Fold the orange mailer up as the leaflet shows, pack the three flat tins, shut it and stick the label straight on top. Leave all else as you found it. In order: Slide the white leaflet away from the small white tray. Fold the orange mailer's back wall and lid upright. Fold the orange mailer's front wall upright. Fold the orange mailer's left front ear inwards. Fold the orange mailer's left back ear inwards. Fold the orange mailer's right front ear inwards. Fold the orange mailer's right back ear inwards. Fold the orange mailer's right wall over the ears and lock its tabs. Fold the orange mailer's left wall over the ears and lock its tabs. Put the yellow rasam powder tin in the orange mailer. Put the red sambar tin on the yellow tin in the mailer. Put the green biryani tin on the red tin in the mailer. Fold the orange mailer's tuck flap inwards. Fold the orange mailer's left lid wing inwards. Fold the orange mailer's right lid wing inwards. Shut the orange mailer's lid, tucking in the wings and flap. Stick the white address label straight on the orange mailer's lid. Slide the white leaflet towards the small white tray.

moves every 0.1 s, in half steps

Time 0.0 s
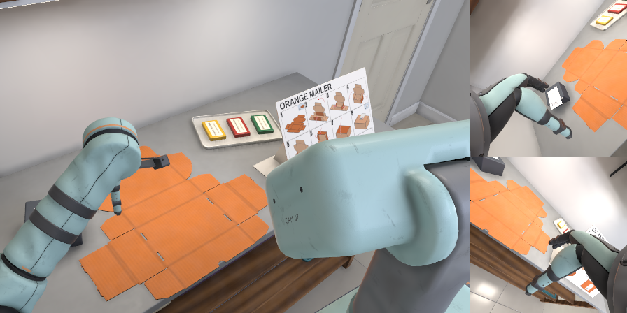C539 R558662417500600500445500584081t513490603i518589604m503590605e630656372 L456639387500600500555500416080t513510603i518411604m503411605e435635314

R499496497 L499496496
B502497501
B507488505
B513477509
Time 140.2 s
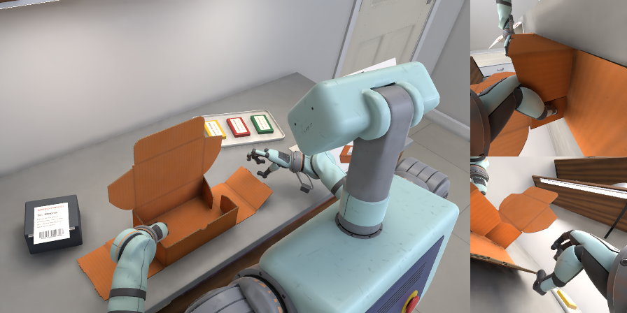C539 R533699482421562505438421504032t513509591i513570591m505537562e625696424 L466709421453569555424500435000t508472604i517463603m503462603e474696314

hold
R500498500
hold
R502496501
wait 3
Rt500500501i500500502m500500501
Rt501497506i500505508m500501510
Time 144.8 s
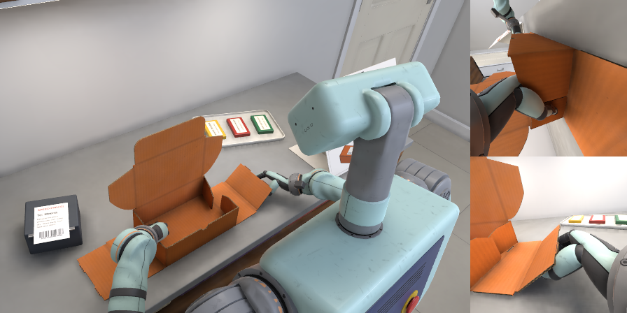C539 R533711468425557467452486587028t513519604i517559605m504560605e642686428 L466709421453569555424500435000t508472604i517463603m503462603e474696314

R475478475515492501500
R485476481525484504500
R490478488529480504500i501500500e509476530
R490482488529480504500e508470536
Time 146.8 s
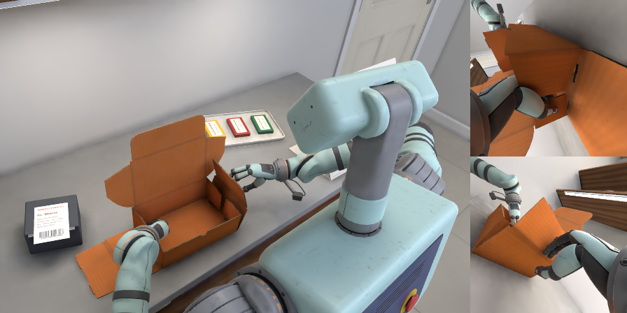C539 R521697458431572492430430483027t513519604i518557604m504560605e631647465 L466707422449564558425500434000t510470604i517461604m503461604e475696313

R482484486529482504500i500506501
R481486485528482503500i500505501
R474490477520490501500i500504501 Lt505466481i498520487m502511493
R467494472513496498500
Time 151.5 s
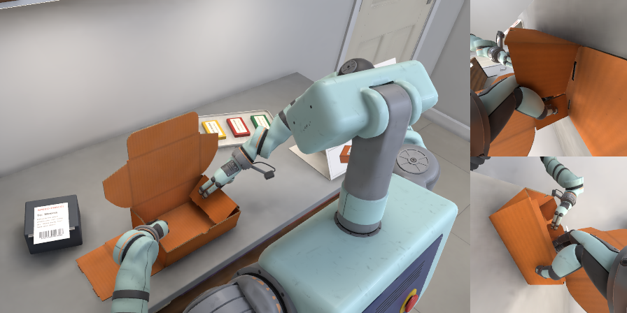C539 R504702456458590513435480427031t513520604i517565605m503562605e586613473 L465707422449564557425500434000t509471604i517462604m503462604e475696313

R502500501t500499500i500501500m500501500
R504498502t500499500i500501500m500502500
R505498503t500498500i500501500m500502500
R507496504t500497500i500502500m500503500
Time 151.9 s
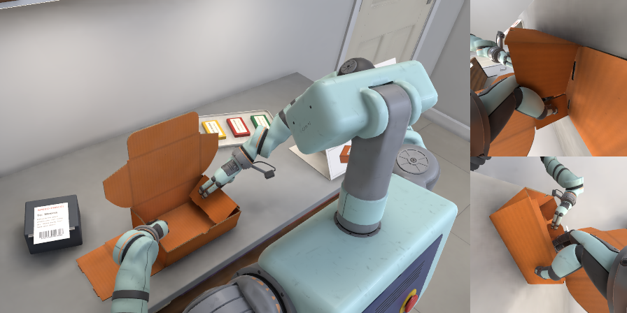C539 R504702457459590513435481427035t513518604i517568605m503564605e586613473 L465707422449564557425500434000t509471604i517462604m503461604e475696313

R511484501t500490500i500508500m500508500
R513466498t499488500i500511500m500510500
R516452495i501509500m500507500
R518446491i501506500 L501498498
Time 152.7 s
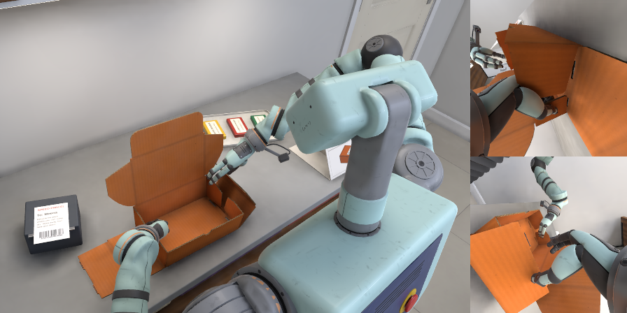C539 R511681452458590513434480428059t512505604i518580605m503574605e595595469 L466707422450564558425500434000t509471604i517462603m503461604e475696313

R517462446485520508500i500494500
R513486448482522509500i500495500
R515500454482524509500e576632519 Le498500499
R514504456482526509500e566638507
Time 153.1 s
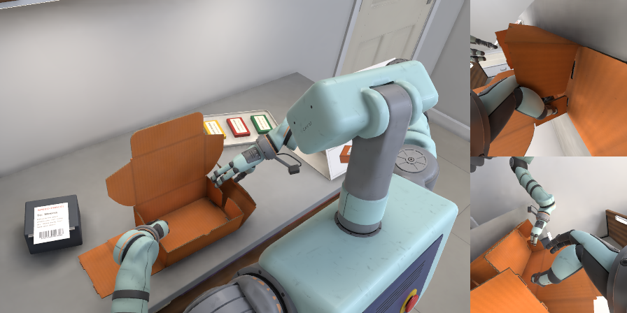C539 R514677440456589510424469443056t512505604i518574605m503574605e613614472 L466707422450564558425500434000t509471604i517463603m503461604e475696313

R513502453481530510500e547630496
R512506452480530512500
R507510456480530512500
R498514461483526511500e512628472
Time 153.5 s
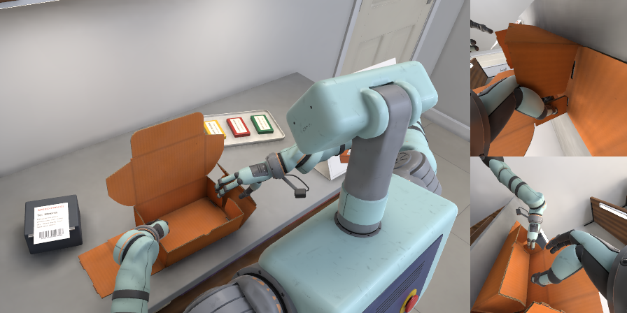C539 R517679431452587507416456467056t512505604i518573605m503574605e621639471 L466707422450564558425500434000t509471604i517463603m503461604e475696313

R492518464485522510500e516694430
R492526471485524510500e517724380
R490540477484528510500e510680370
R480548474481530510500e497628376 Li498519488m502512491
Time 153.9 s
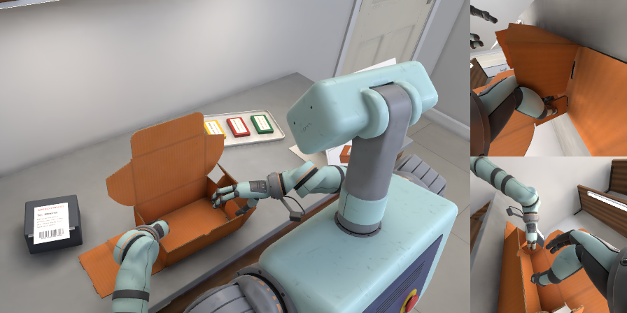C539 R514685424447584506416448488056t512505604i518573605m503574605e623680450 L466707422449564558425500434000t509471604i517463603m503461604e475696313

R476550469481530510500
R480542474485524508500
R490520484493512505500
R497504494499504502500
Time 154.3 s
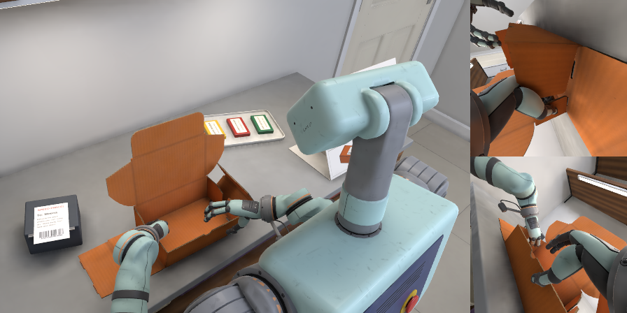C539 R510694420443582506418443509056t512505604i518573605m503574605e623694430 L466707422450564558425500434000t509471604i517463603m503461604e475696313

hold
R501498498
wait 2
R502496496
hold
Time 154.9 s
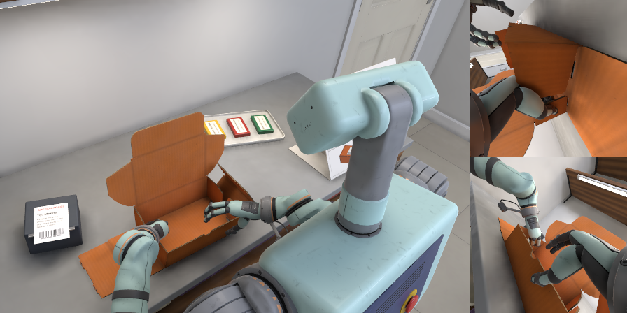C539 R510694420443582506418443509056t512505604i518573605m503574605e622695430 L466707422450564558425500434000t509471604i517463603m503461604e475696313

hold
hold
R492506498500502500500 L501500498498502499500
R483514498500506500500 L502502496496506498500
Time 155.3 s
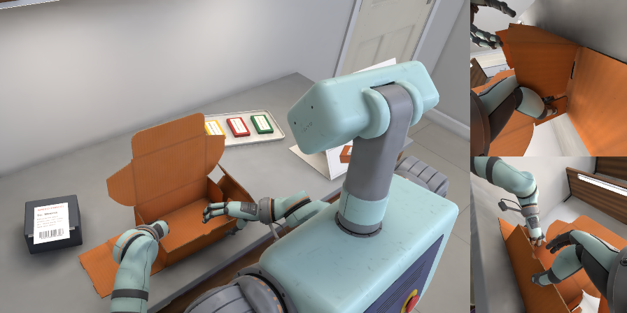C539 R509695419443582507419443510056t512505604i518573605m503574605e622695429 L466707422451566557424500435000t509471604i517463603m503461603e474696314

R480514499500506500500 L502504496496508495500
R481512497500506500500 L501504498496508495500
R485506503 L501506498494506495500
R491498509 L501508498490502493500
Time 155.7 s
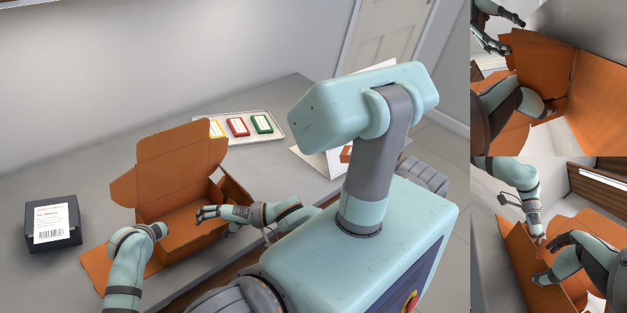C539 R505697420444582509419443513056t512505604i518573605m503574605e618698425 L466708421456571556422500438000t508471604i517463603m503461603e471694314

R496494507 L500510500490500493500e494498512
R498496504 L499512502490502493500e496498512
R495496504 Le496498507
R493494510
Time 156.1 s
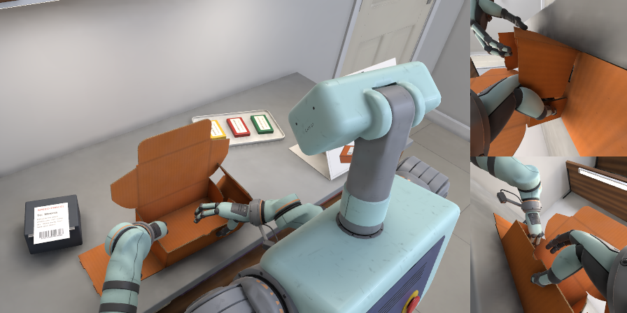C539 R504697421444582509419443513057t513505604i518573605m503574605e616698427 L466709421459575552421500438000t506471604i517463603m503461603e469693316

R492494511 Lt511464480i498518489m501508496
R492494511
R494496508
hold
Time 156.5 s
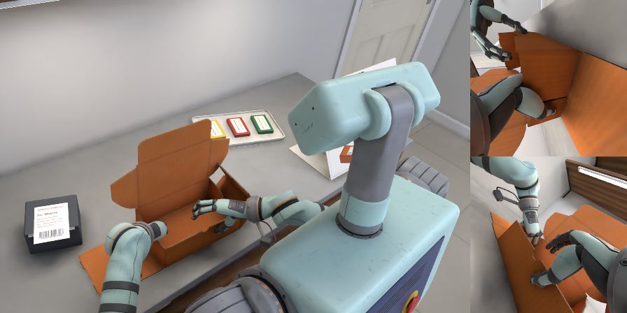C539 R503696423444582509419443513058t513504604i518573605m503574605e615697429 L466709421459575552421500438000t507470604i517462604m504461604e469693316

Rt499502500
hold
Rt499503500 L502510501
R502498501 L502508501503502504500
R503498499 L502506501510502507500
Rt499503500 L503504499514502512500
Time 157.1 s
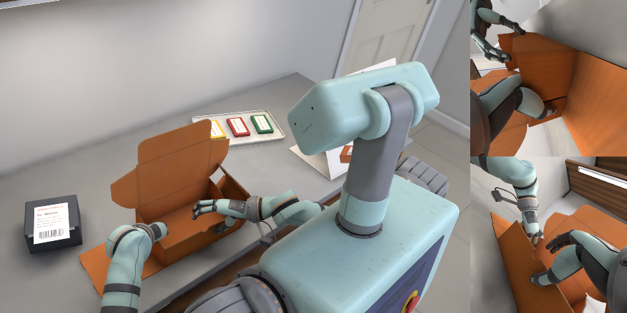C539 R503696423444582509419443513057t513504604i518573605m503574605e615697428 L466709421457571555421500438000t508470604i517462604m504461604e470694314

L503502499516502513500
Rt499503500 L503502499511502508500
Li498519488m501510494
hold
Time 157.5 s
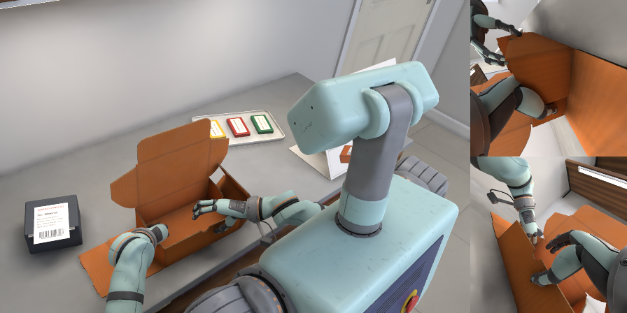C539 R503696423444582509419443513056t513505604i518573605m503574605e615697428 L466708421454565560421500439000t509470604i517461604m503460604e473695312

Rt498502500
R504496497500498500500t499502500i500497500m500497500
R512492495501484503500t500501500i500492500m500492500
R524486492501470503500i500488500m500488500 Lt508465481
R537486499499466502500t500501500i500492500m500491500
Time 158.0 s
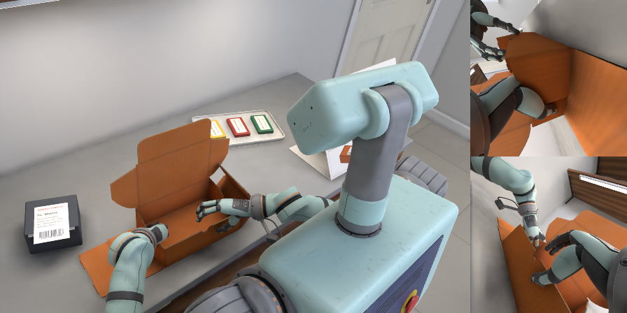C539 R506695422442581503419442503048t513506604i518566605m503567606e619692436 L466708421454565560421500439000t509470604i517462604m503460604e473695312

R545488505498464504500t501513499i500496499m500499499
R551490511498462504500t500503500i500498500m500498500
R555492515499462502500t500505500i500497500m500497500
R556492518499464502500t500504500m500496500
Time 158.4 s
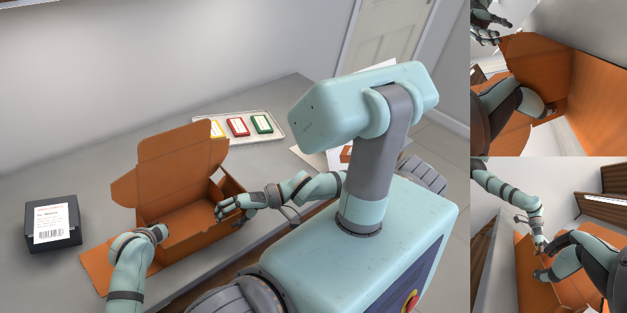C539 R517693423442580486422440481037t513512604i518561605m503562605e630669456 L466708421454565560421500439000t509470604i517462604m503460604e473695312

R559494522498466504500t500505500
R567496535495474502500t500505500 Lt507465481m502511493
R579496548490484502500t500506499i500496499m500497499
R579500555487502500500t501517496i499488497m500493498
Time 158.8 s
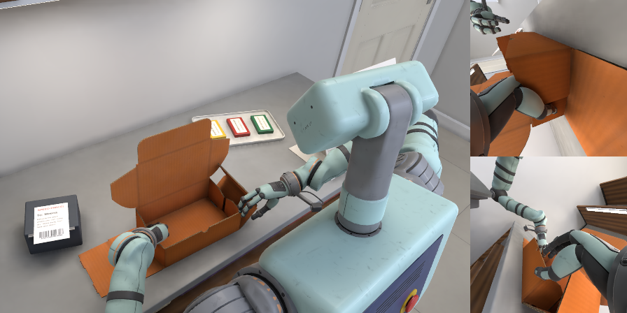C539 R531692431443578473429437469028t513518604i518559605m503560605e632635467 L466708421454565560421500439000t508470604i517462604m503460604e473695312

R576506558483518498500t500501500i500499500m501500500
R562510555480526499500i500505501m500502501
R546512551480530499500
R525512542482530500500
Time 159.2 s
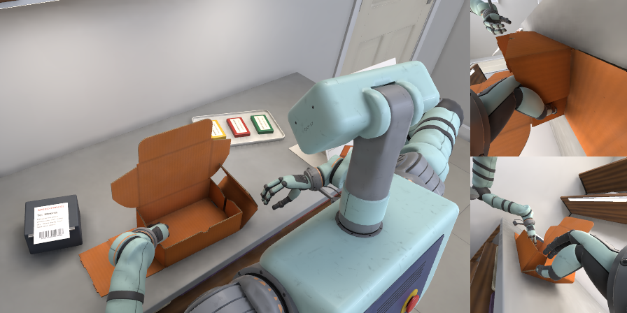C539 R545694443439574472425435492025t513521604i518558605m503559605e641628461 L466708421454565560421500439000t508470604i517462604m503460604e473695312

R507512538483530498500m500501500
R496512534481530497500
R492514532482530500500
R486514531482530500500
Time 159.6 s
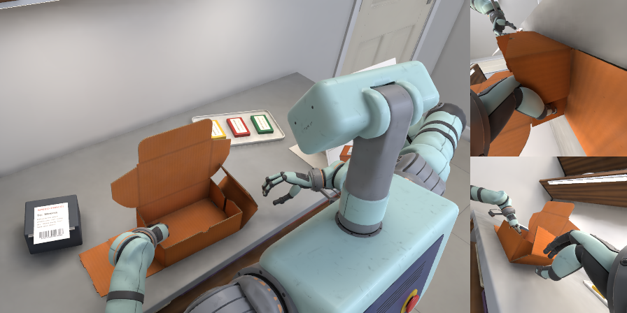C539 R545697452434571477425436518028t513519604i518560605m503560605e643631460 L466708421454565560421500439000t508470604i517462604m503460604e473695312

R480514530482530500500
R462518530483530498500
R449520528483528498500 Lt506466481m501511492
R465512515491518500500
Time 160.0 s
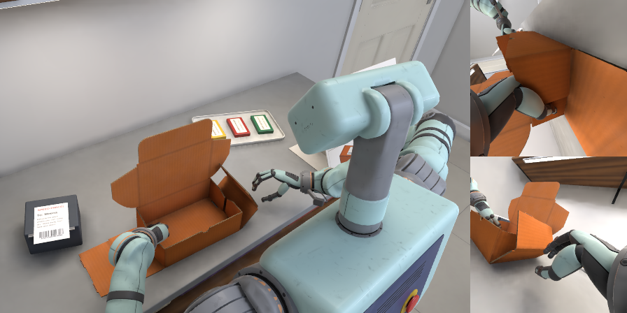C539 R537702459430569482432441543028t513519604i518560605m503560605e640640462 L466708421454565560421500439000t508470604i517462604m503460604e473695312

L501502498
hold
hold
hold
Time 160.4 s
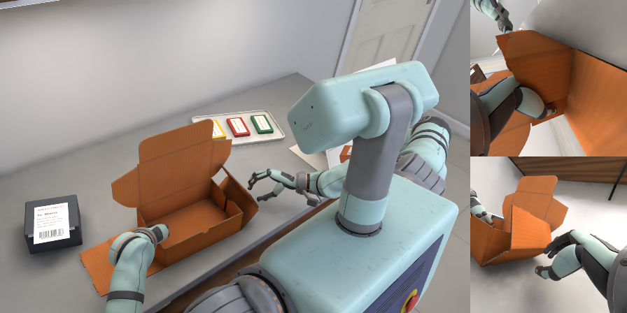C539 R536702460429568483433442546028t513519604i518560605m503560605e639642462 L466708421454565560421500439000t508470604i517462604m504460604e473695312

R482494482500502500500
R470492466503504499500
R475490474513496500500
R483488484524484501500
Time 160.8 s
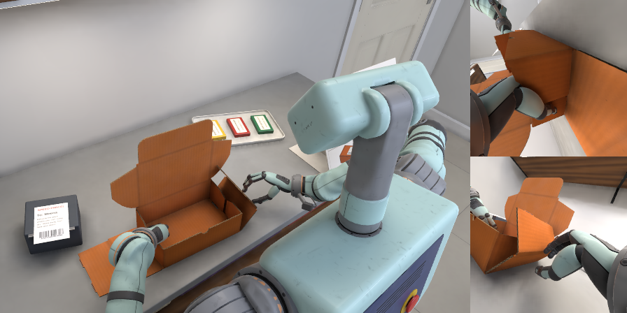C539 R532701455429569486433439543028t513519604i517561605m503560605e637644462 L466708421454565560421500439000t508470604i517462604m504460604e473695312

R487488491531480501500
R487488491532480499500i500497500
R487488491531480501500
R487488491531480501500i501496500
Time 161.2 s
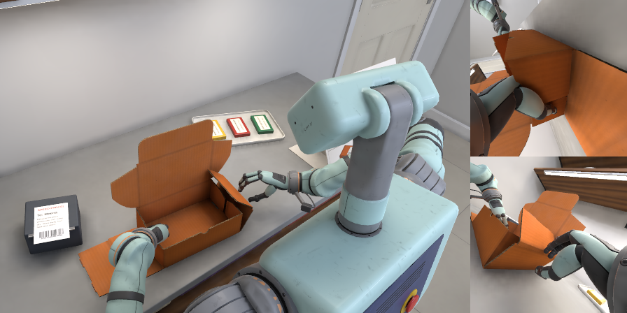C539 R529699454430571492429432517029t513519604i517561605m503560605e636644463 L466708421454565560421500439000t508470604i517462604m504460604e473695312

R487486491531480501500
R485486490531480501500i501497500
R485486490531480501500
R483486489530482500500
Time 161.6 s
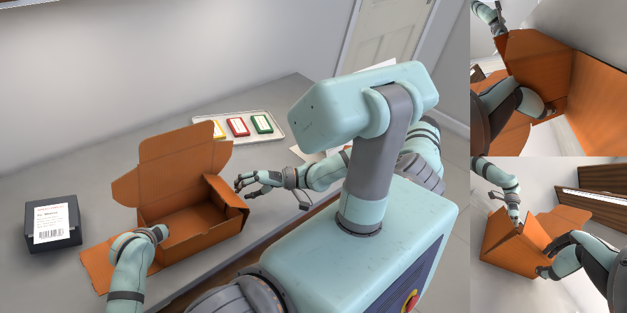C539 R526696453430572499429431489027t513519604i518557605m503560605e634643465 L466708421454565560421500439000t508470604i517462604m504460604e473695312

R481486490529482501500
R479486489527482500500i500502500
R472490481519490499500e480510508
R464494474513496498500i500502500
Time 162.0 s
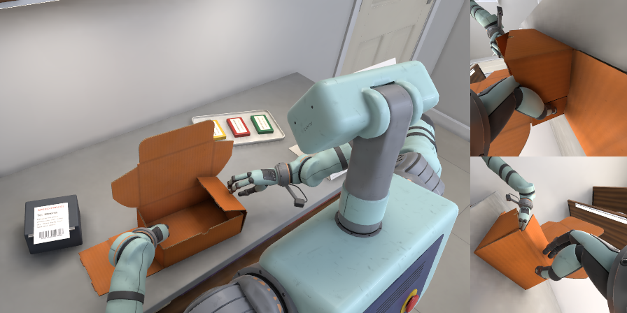C539 R520694450430571505431435468027t513519604i518558605m503560605e630643466 L466708421454565560421500439000t508470604i517462604m504460604e473695312

R466502478519498494500i499502500
R476510485524496492500
R487508491518496496500i500501500e479498509
Re492500503
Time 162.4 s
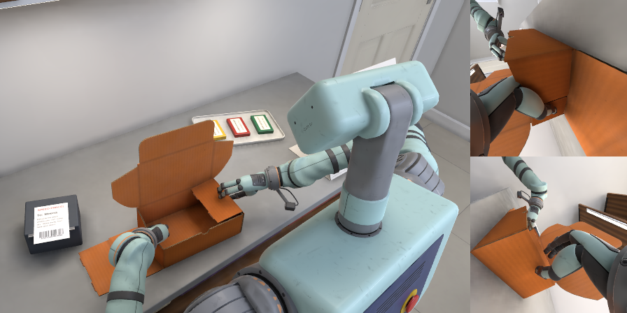C539 R515696447433573513430443458028t513519604i517560605m503560605e626648467 L466708421454565560421500439000t508470604i517462604m504460604e473695312

hold
hold
R498504490514502494500
R496512487530502491500
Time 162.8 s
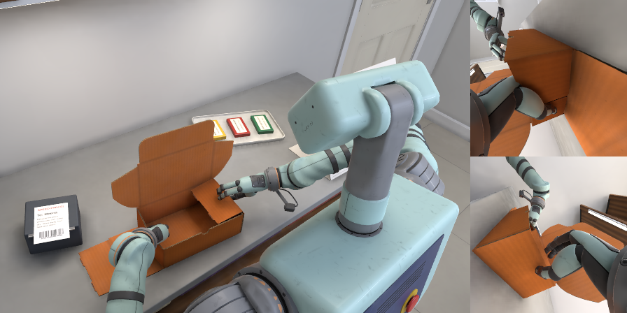C539 R515696446434573517429446456029t513519604i518561605m503560605e623644469 L466708421454565560421500439000t508470604i517462604m504460604e473695312

R494516495534500486500i500499500
R494516499534496486500
R493518501534494486500
R492518503532494483500t500505500i500496500m500498500
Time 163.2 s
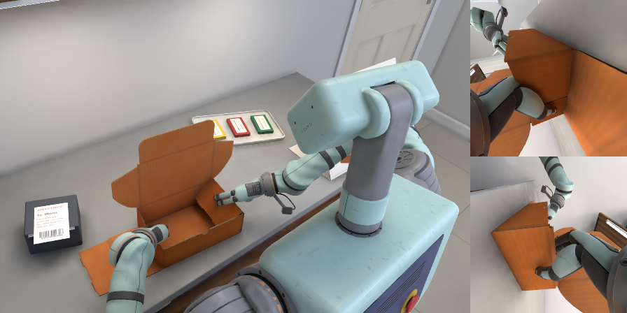C539 R514701447440572535426466442030t512518604i518561605m503560605e612636473 L466708421454565560421500439000t508470604i517462604m504460604e473695312

R492522507524492476500t501509499i500493499m500497500
R493524510512490472500t501510498m500497499
R495518509493492474500i500494499m500497500
R496512507475496478500t501504499i500497499e470468502
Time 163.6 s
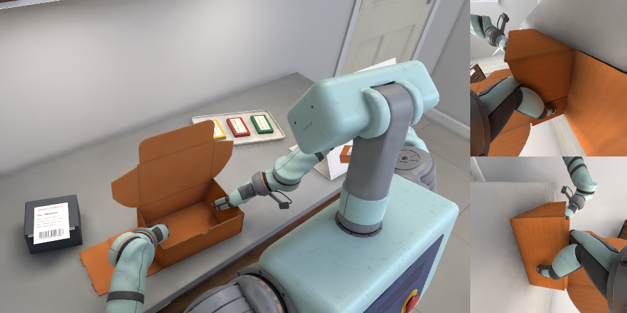C539 R513706449451579538425485435021t512523604i518557605m503557605e601628475 L466708421454565560421500439000t508470604i517462604m504460604e473695312

R495512506467498481500t501501500i500499500m500500501e475480500
R495512504469498482500t501500501i500501500m500501500e488496501
R496506503481498488500t500499501e493502501
R500502500
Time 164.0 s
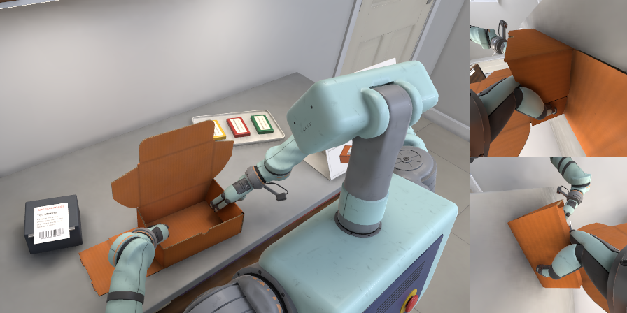C539 R512709450461590520424481437023t513522604i518558605m503557605e598625475 L466708421454565560421500439000t508470604i517462604m504460604e473695312

Rm500501500
hold
Rt500503499i500498500m500499500
R506496501t501514496i500491498m500495499
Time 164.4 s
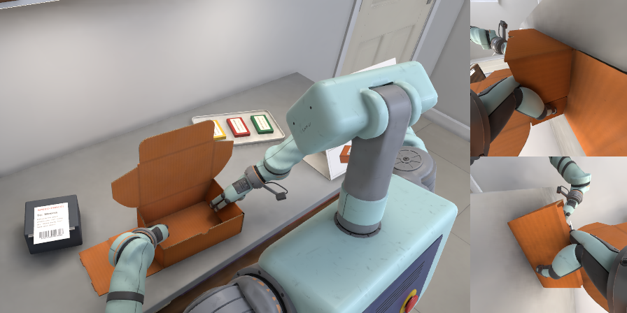C539 R513709450461590520424481437023t513522604i518558605m503557605e598625475 L466708421454565560421500439000t508470604i517462604m504460604e473695312

R510494503t503526490i500482495m500491497
R506494501t503527488i499481493m501490496
Rt501518493i499488496m500495498
R501496498t501519492i499487495m500494498
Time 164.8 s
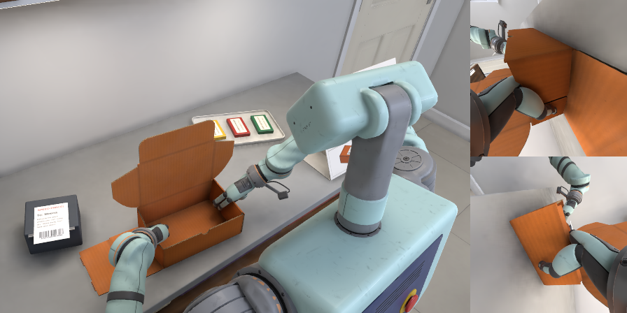C539 R514709450462590520424481438010t513530603i517552604m503552604e599625475 L466708421454565560421500439000t508470604i517462604m504460604e473695312

Ri500487495m500494498
Rt502520492i500486495m500493498
hold
Rt502523490i499484494m501492497
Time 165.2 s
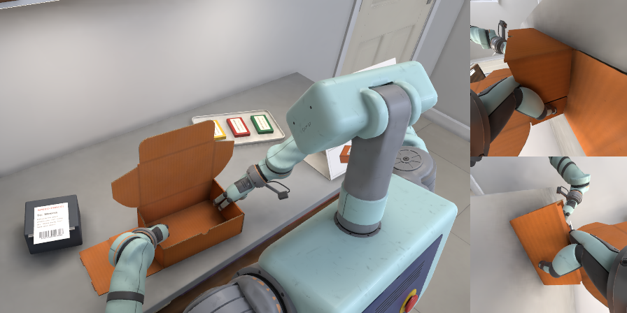C539 R514709450462590520424481438008t513530603i519551604m503551604e599625475 L466708421454565560421500439000t508470604i517462604m504460604e473695312

Rt503526487i498482492m501491496
Rt503529485i498481491m501491496
hold
Rt503524489i501484494m500492497
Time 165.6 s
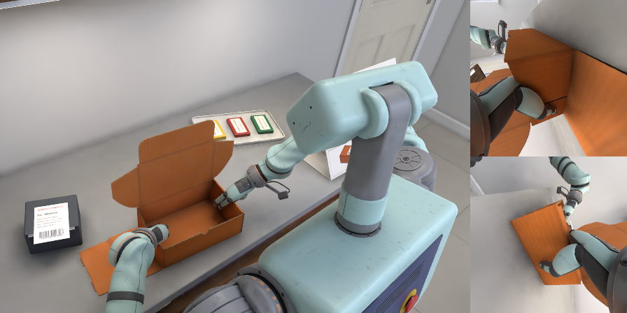C539 R514709450462590520424481438006t512531603i514549604m504550604e599625475 L466708421454565560421500439000t508470604i517462604m504460604e473695312

Rt503521491i503487495m500493498 Lt506466481i498518489m500511493
R499494497
Rt502525488i499485493m500492496
Rt502523489i499486494m500493496
